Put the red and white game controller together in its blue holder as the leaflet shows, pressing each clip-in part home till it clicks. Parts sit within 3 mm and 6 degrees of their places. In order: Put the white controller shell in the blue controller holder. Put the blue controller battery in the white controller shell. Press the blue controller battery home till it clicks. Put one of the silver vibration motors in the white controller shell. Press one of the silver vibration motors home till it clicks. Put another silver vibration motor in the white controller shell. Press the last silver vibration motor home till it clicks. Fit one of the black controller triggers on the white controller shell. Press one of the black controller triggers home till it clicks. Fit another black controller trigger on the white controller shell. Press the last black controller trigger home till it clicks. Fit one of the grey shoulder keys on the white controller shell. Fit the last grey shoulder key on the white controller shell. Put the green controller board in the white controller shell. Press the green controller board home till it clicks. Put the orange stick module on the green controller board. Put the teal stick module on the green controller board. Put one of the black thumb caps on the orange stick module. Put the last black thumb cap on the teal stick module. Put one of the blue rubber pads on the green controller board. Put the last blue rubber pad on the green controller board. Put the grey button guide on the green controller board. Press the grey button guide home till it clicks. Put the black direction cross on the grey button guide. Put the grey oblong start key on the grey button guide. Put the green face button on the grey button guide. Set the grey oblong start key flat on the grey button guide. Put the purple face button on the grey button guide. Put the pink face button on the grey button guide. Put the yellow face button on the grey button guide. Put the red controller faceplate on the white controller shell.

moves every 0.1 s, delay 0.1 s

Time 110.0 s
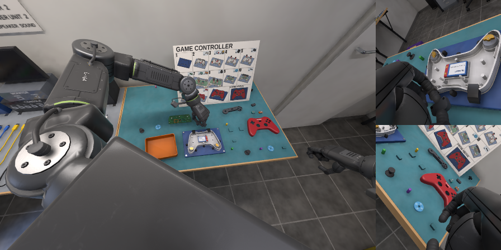C559 R609615279500600500464500593015t514520591i514559591m505537563r492534556l483533550e619555185 L510634329500600501437499577005t515474590i516451592m506462554r491465548l482465544e432558335 E529559

L486500479499544500500e520503505
L488503482499537500500
L490506485499530501500
L493509490500520501500
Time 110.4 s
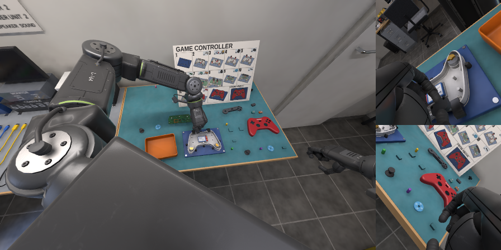C559 R609616279500600500464500593015t514520591i514559591m505537563r492534556l483533550e619555185 L506635322501600500480500598005t515474590i516451592m506462554r491465548l482465544e437559336 E529559

L496510494500512501500
L498508497
hold
hold
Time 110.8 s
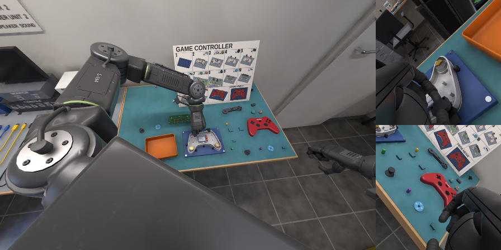C559 R609616279500600500464500593015t514520591i514559591m505537563r492534556l483533550e619555185 L505637321500600500487500599005t515474590i516451592m506462554r491465548l482465544e439561337 E529559

hold
hold
L498500500
L498502500500499500500
